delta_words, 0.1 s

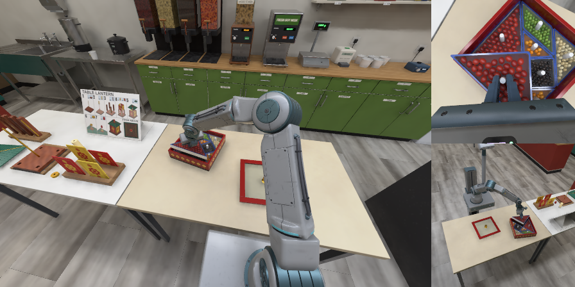R -135 592 586, -18 91 38, 91 1 41, 13. Base. Camera 1566, 0 71 71, 100 0 0

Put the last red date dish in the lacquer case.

R down 2 near 2 tipaway 0 close 12 B500500500
